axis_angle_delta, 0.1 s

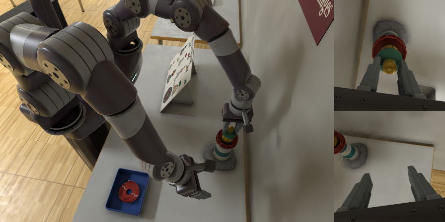R 496 -173 284, 47 29 -83, 52 -85 0, 68. L 538 89 235, -1 1 -100, -95 -30 0, 34. Base. Camera 501 -413 917, -26 56 -78, 92 39 -3

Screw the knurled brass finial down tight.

right position: 0.0 0.0 0.0
left position: 0.0 -0.1 0.0; rotation: 0.01 -0.03 1.00 15.5
base: 0.0 0.0 0.0
